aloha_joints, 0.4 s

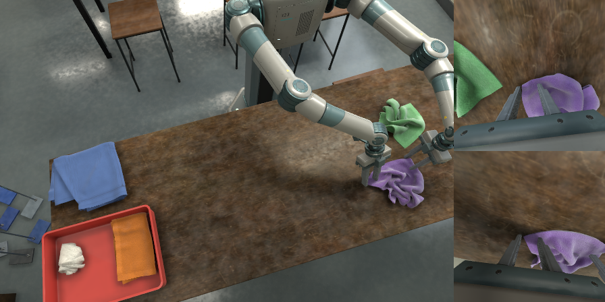R joints 89 -7 -108 51 -101 59 -124, 812 126 23, 43 8 -90, -18 98 0, 43. L joints 81 31 -82 49 -89 85 -79, 786 332 22, 0 -15 -99, 100 -9 1, 44. Torso joints 738. Base. Camera 1034 -522 1238, -40 8 -91, 27 96 -4
[1.420, 0.550, -1.432, 0.849, -1.560, 1.482, -1.375, 0.34, 1.558, -0.128, -1.888, 0.893, -1.766, 1.026, -2.166, 0.34, 0.738, 0.000, 0.000, 0.000]

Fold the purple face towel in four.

[1.408, 0.539, -1.433, 0.826, -1.562, 1.470, -1.388, 0.34, 1.541, -0.140, -1.891, 0.861, -1.767, 1.016, -2.182, 0.34, 0.738, 0.000, 0.000, 0.000]
